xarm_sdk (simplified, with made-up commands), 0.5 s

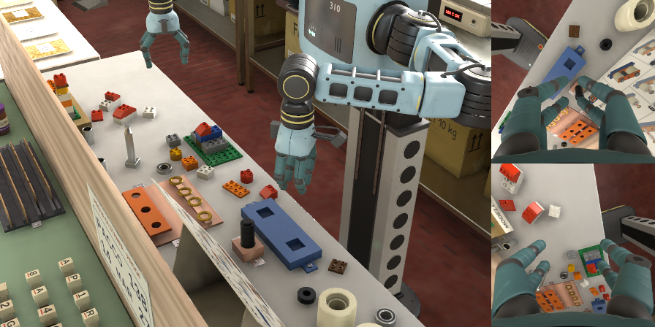R 407 -315 196, 0 0 -100, -96 30 0, 77, tips 18 -47 131, 19 46 131, -19 46 131, -19 -46 131. L 413 319 194, 0 0 -100, 78 63 0, 12, tips 19 14 131, 19 -14 131, -19 -14 131, -19 14 131. Base. Camera 954 1110 899, -39 -72 -57, -87 49 -2
right.set_servo_cartesian([406.8, -314.6, 196.5, -179.7, 0.0, -107.2])
right.set_gripper_position(583)
right.move_thumb(18.2, -46.6, 130.8)
right.move_index(18.6, 46.3, 131.1)
right.move_middle(-18.6, 46.2, 131.0)
right.move_ring(-18.6, -46.3, 131.3)
left.set_servo_cartesian([413.3, 319.2, 194.4, -179.7, 0.0, 129.0])
left.set_gripper_position(93)
left.move_thumb(18.6, 14.2, 131.3)
left.move_index(18.6, -14.2, 130.8)
left.move_middle(-18.6, -14.2, 130.8)
left.move_ring(-18.6, 14.1, 130.8)
base.move(0.0, 0.0, 0.0)

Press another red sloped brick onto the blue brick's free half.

right.set_servo_cartesian([406.9, -311.8, 197.4, -179.8, 0.0, -107.2])
right.set_gripper_position(587)
right.move_thumb(18.2, -46.8, 130.8)
right.move_index(18.6, 45.7, 131.1)
right.move_middle(-18.6, 45.8, 130.7)
right.move_ring(-18.6, -46.6, 130.6)
left.set_servo_cartesian([413.3, 321.4, 193.7, -179.6, 0.1, 129.0])
left.set_gripper_position(94)
left.move_thumb(18.6, 14.4, 131.3)
left.move_index(18.6, -14.5, 131.7)
left.move_middle(-18.6, -14.5, 131.7)
left.move_ring(-18.6, 14.4, 131.6)
base.move(-4.7, -40.1, 3.1)
